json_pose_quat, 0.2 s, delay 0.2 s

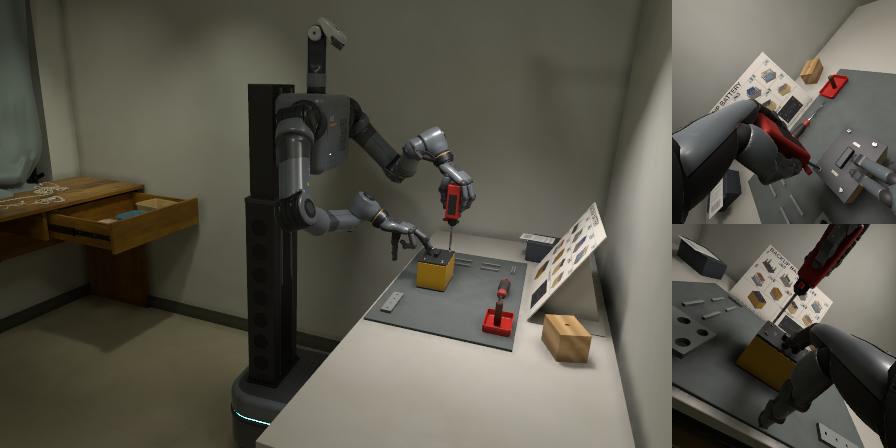R 408 -63 90, 35 -1 -94, 93 -7 35, 96, tips 17 -13 122, 29 102 125, 6 107 124, -13 40 66. L 523 -20 250, 2 0 -100, -92 39 -2, 36, tips 21 -19 123, 26 -73 125, 6 -70 124, -14 -64 120. Base. Camera 654 -1564 613, -31 91 -28, 94 33 3
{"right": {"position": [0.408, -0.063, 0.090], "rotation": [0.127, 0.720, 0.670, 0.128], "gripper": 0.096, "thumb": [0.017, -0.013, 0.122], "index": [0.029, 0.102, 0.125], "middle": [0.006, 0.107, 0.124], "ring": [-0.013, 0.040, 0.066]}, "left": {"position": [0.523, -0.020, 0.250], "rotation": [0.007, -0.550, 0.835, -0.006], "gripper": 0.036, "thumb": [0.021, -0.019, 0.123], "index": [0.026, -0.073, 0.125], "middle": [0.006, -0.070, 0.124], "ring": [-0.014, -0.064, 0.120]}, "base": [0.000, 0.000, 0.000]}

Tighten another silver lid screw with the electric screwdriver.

{"right": {"position": [0.406, -0.065, 0.076], "rotation": [0.109, 0.724, 0.673, 0.107], "gripper": 0.086, "index": [0.028, 0.091, 0.127], "middle": [0.006, 0.093, 0.127], "ring": [-0.013, 0.040, 0.067]}, "left": {"position": [0.525, -0.019, 0.239], "rotation": [0.006, -0.544, 0.839, -0.006], "gripper": 0.021, "thumb": [0.013, -0.053, 0.111], "index": [0.025, -0.052, 0.119], "middle": [0.006, -0.063, 0.122]}}
